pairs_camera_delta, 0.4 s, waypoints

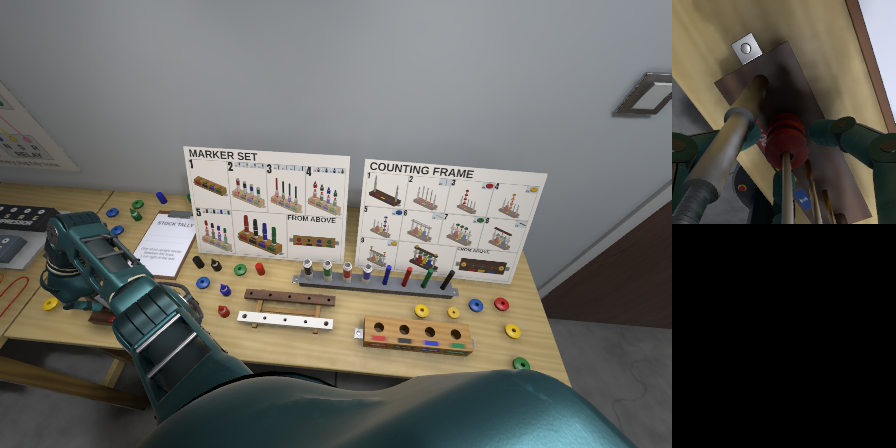R -528 180 689, 0 62 78, 89 -35 28, 43, tips 0 -29 152, 26 15 152, -26 15 153. Base. Head -35 52. Camera 1506, 0 -62 -79

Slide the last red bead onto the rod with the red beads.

position x=+0 y=-9 z=-11 rotation rx=+0.2 ry=+0.3 rz=+0.4 grip=+2 thumb thumb_x=+0 thumb_y=-1 thumb_z=+0 index index_x=+1 index_y=+1 index_z=+0 middle middle_x=-1 middle_y=+1 middle_z=+0 | base forward=+0 left=+0 turn_left=-0.1 | head pan=+0.1 tilt=+0.0
